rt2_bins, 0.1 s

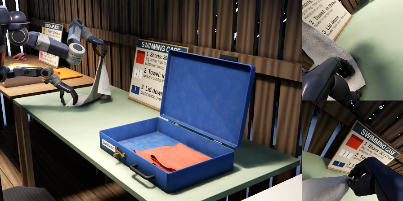R 605 -98 310, 11 -5 -99, 92 -37 12, 0, tips 19 46 122, 22 60 126, 4 54 125, -12 51 121, -27 53 110. L 414 -10 17, 7 -6 -100, -75 66 -9, 45, tips 15 -17 124, 21 -77 125, 4 -78 125, -13 -78 122, -28 -80 109. Base. Camera -515 -2232 716, 55 79 -28, 82 -58 -1

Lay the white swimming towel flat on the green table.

0 128 128 128 128 128 128 255 128 128 128 128 128 128 128 128 128 128 128 128 128 128 128 128 128 128 128 128 128 132 128 128 128 128 128 128 128 128 128 128 128 128 128 128 128 128 128 128
